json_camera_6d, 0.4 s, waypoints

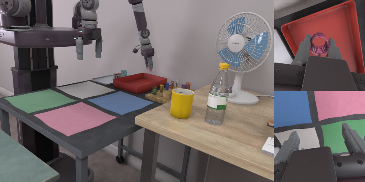R -211 -157 1043, -7 95 30, -62 19 -76, 94. L 84 -167 1567, 18 90 39, 38 31 -87, 37. Base. Camera 421, 7 -95 -30
{"right": {"position": [-0.211, -0.157, 1.043], "rotation": [0.779, 0.238, -0.580, -0.623, 0.190, -0.758], "gripper": 0.094}, "left": {"position": [0.084, -0.167, 1.567], "rotation": [0.910, -0.302, 0.285, 0.376, 0.307, -0.874], "gripper": 0.037}, "base": [0.000, 0.000, 0.000]}

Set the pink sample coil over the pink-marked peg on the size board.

{"right": {"position": [-0.211, -0.156, 1.043], "rotation": [0.779, 0.238, -0.580, -0.623, 0.191, -0.758], "gripper": 0.094}, "left": {"position": [0.189, -0.123, 1.454], "rotation": [0.975, -0.223, 0.026, 0.094, 0.302, -0.949], "gripper": 0.034}, "base": [0.000, 0.000, 0.000]}
